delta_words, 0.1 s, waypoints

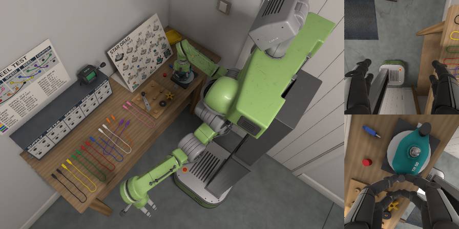R 105 1227 913, 0 100 0, 98 0 -21, 12, tips 19 -13 146, 18 14 146, -18 5 143, -18 -5 143. L -95 1119 165, 0 100 1, -79 -1 62, 126, tips 18 74 147, 18 -74 147, -18 -74 147, -18 74 147. Base. Camera 1309, 4 88 47, 100 -4 0

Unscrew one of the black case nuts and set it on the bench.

R right 14 up 1 away 3 ccw 43 close 11t500517491i500477488m500485491r500515491 L right 0 tipnear 1 cw 1 B501500500
